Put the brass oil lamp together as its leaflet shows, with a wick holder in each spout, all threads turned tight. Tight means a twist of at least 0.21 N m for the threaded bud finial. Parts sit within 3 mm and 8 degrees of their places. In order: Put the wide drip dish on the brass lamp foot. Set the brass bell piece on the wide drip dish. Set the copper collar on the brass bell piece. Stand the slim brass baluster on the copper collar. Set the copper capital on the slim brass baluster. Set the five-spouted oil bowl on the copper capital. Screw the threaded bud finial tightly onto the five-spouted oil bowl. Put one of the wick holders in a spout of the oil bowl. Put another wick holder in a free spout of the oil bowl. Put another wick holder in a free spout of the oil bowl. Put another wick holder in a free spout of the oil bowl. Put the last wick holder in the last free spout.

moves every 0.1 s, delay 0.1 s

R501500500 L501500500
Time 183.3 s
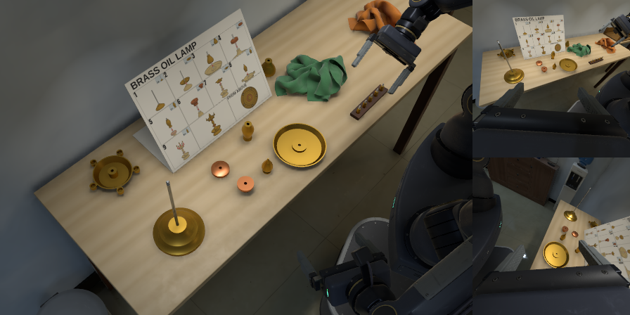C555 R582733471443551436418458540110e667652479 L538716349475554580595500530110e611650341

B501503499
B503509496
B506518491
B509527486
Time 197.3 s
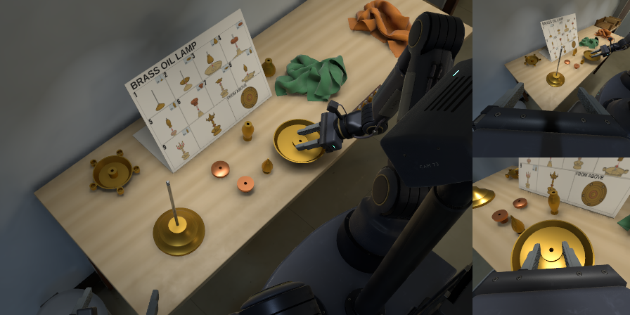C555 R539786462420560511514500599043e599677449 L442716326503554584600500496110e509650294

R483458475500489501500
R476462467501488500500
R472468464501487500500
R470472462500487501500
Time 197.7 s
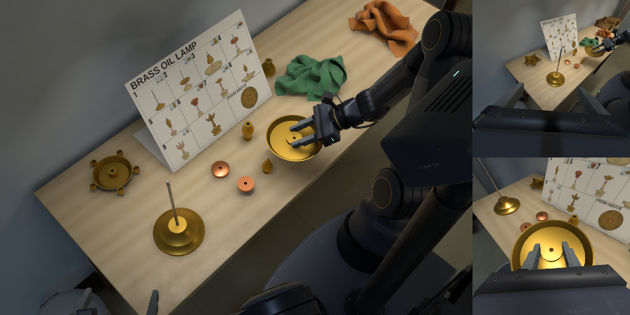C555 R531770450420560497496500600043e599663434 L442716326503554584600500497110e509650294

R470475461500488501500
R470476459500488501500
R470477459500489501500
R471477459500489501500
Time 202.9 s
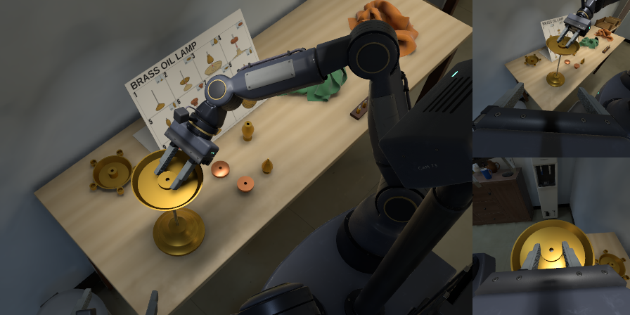C555 R455729393444559442428500570043e559661424 L442716326503554584600500496110e509650294

R502502500
R502500500
hold
hold
R502512500
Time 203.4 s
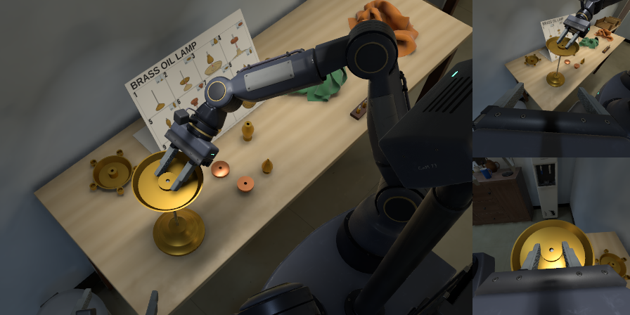C555 R455731392444559442428500570043e558661425 L442716326503554584600500496110e509650294

R502527500
R502537499
R502540500
R502542500
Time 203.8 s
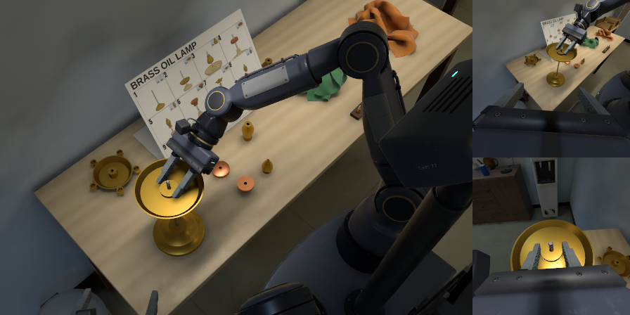C555 R454741392444559442428500570043e554665428 L442716326503554584600500497110e509650294

R502543500
R502543500
R502541500
R502542500
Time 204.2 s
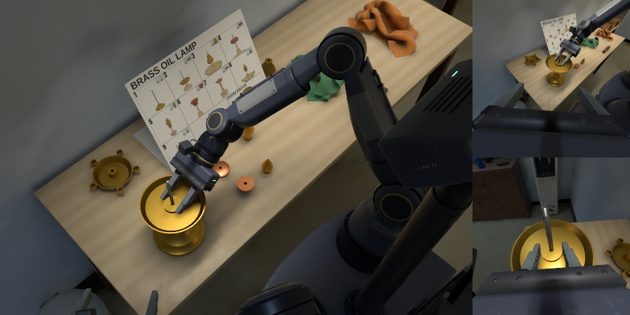C555 R454760392444559442428500570043e547676436 L442716326503554584600500497110e509650294

R502541500
R502535500
R502528500
R502518500
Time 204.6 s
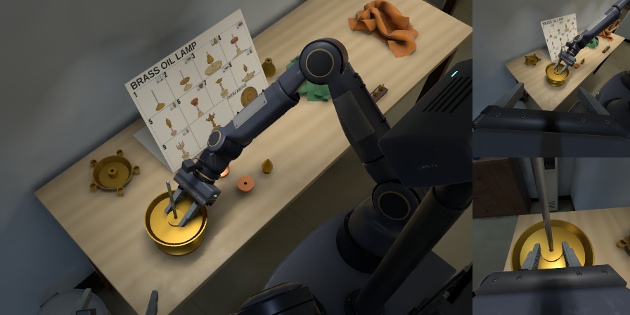C555 R454778392444559442428500570043e541689444 L442716326503554584600500497110e509650294

R502510500500500500527
hold
R502500499
hold
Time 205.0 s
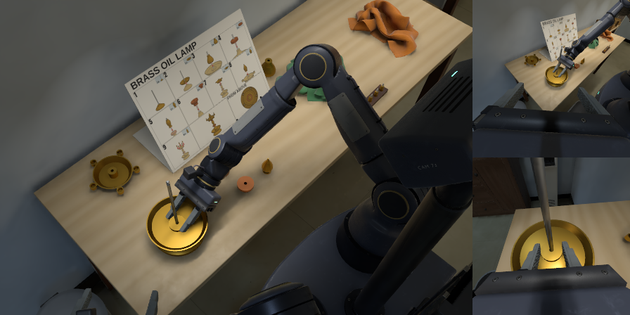C555 R454784392444559442428500570045e540695446 L442716326503554584600500496110e509650294

hold
hold
hold
hold
R505489506
